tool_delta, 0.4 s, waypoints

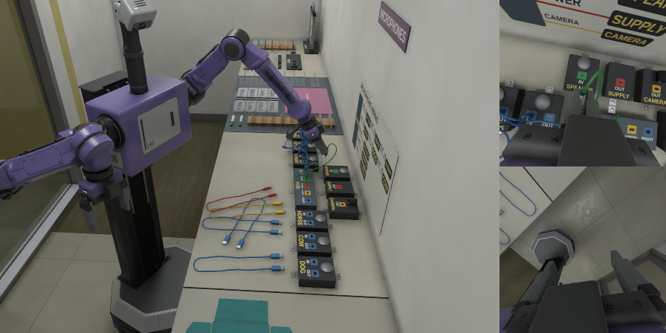R -361 661 793, 0 100 0, -53 0 -85, 94. L 297 814 1387, 52 85 -4, -7 0 -100, 11. Base. Camera 951, 0 54 84, 100 0 0

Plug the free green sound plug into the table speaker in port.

R500500500500500500500 L512499569500507500489 B500500500
